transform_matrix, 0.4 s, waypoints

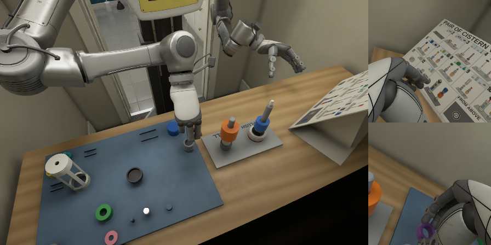R 538 -77 135, 0 0 -100, 98 -21 0, 22, tips 15 30 134, 25 68 135, 6 68 135, -11 47 60. L 399 361 133, 89 -6 -46, -7 -100 0, 104, tips 9 10 133, 25 -112 135, 6 -113 135, -11 -113 131. Base. Camera 845 -191 600, -59 18 -79, 33 94 -3
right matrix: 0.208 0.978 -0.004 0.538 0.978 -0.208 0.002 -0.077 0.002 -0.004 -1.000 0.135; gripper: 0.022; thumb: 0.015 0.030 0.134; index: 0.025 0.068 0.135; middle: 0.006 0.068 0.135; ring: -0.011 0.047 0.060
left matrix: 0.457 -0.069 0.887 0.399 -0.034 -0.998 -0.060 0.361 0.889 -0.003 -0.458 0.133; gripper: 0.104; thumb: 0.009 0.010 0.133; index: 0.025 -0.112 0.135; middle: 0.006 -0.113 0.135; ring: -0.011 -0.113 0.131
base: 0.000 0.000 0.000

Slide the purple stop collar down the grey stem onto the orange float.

right matrix: 0.152 0.988 0.002 0.550 0.988 -0.152 -0.002 0.003 -0.002 0.002 -1.000 0.195; gripper: 0.007; thumb: 0.016 0.041 0.131; index: 0.025 0.065 0.134; middle: 0.006 0.062 0.133
left matrix: 0.457 -0.070 0.887 0.399 -0.033 -0.998 -0.062 0.361 0.889 -0.001 -0.458 0.133; middle: 0.007 -0.113 0.135
